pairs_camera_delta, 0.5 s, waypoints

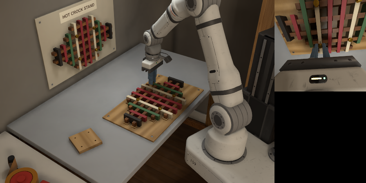R 71 -51 1497, 1 84 55, -59 45 -67, 14. Base. Camera 1671, -2 -83 -56

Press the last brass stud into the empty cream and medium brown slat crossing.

position x=+0 y=+9 z=+5 rotation rx=+0.0 ry=+0.0 rz=-0.1 grip=-14 | base forward=+0 left=+0 turn_left=+0.0
